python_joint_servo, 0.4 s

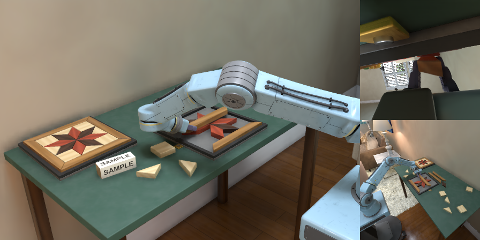R joints -38 67 -29 65 -55 92 -85, 658 102 42, -1 -86 -52, 100 -2 0, 29. Torso joints 462. Base. Camera -182 957 659, 65 -62 -44, -70 -71 -4
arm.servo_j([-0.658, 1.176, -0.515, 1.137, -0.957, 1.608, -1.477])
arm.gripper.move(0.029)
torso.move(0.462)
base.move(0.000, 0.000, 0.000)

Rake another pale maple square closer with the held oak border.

arm.servo_j([-0.637, 1.090, -0.496, 1.160, -0.901, 1.644, -1.473])
arm.gripper.move(0.021)
